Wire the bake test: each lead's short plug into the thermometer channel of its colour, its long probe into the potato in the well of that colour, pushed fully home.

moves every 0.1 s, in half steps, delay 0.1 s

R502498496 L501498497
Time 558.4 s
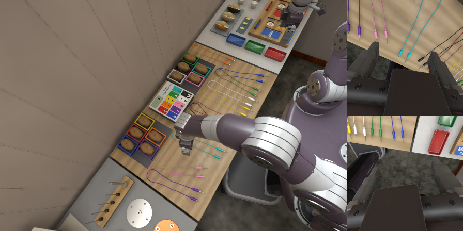C567 R610675416501600500522500598094e612573364 L495700296500600500523500597094e539595269

R502502496 L502502496
R501514497e500516500 L503514498e500516500
R501528497e500532500 L502528499e500532500
R501540497e500542500 L501540497e500542500
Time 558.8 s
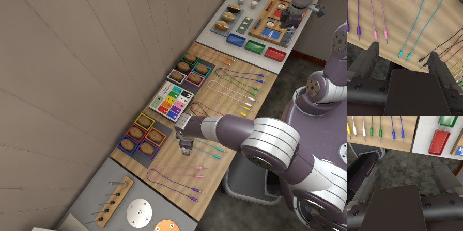C567 R610678416501600500522500598094e612574365 L495702296500600499523500597094e539597269

R502548499e500546504 L501550497e497546502
R502548499e500544504 L502550496e497546502
R502540496e501540502 L502540499e500542500
R502538496e500540500 L502538499e500540500
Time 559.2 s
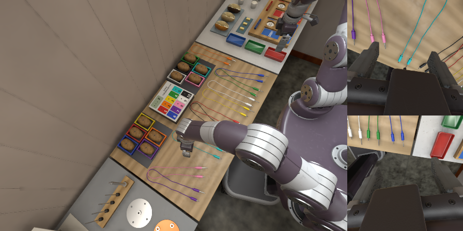C567 R610689417501600500522500598094e612584365 L495713296500600499523500597094e538607270

R502536496e500540500 L502538496e500540500
R501536497e500540500 L501536497e500540500
R501538497e501540502 L501538497e500540500
R502536499e500540500 L503538498e500540500
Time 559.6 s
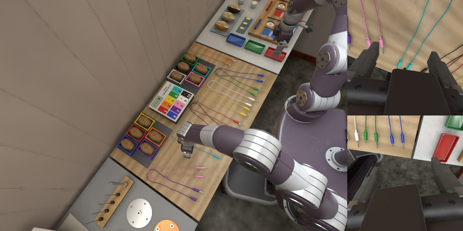C567 R610697416501600500522500598094e612593365 L495722296500600500523500597094e538616270

R503532498e501538497 L502534499e502538499
R502524496e500536493 L501524497e505532497
R501512497 L502510496e503518498
hold
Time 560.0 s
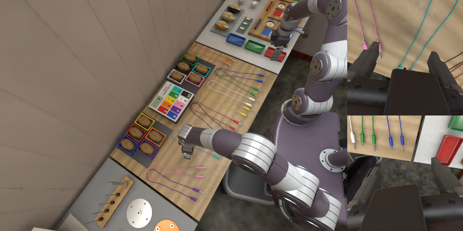C567 R610704416501600500522500598094e612601364 L495729296500600499523500597094e539624269

hold
hold
hold
hold
R502498496 B503500493
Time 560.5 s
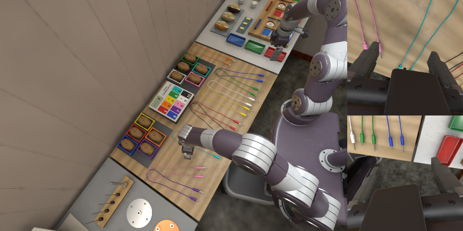C567 R610704416501600500522500598094e612602364 L495728296500600499523500597094e539624269

B508500479
B515499462
B520499448
B524498439
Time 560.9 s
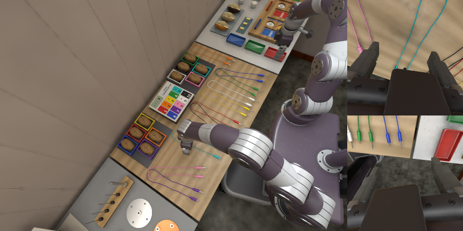C567 R616704417500600500528500596094e614602365 L494728305500600500529500596094e535624275

B525498436
B525498437
B522499443
B518499454
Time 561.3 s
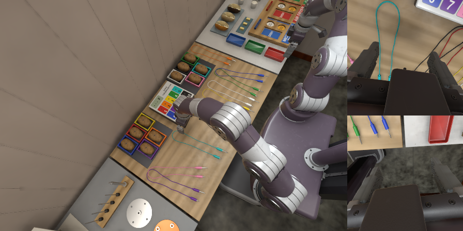C567 R631704419501600500546500589094e621602368 L490729332500600499546501589094e526624295

B512499470
B505499487
hold
hold
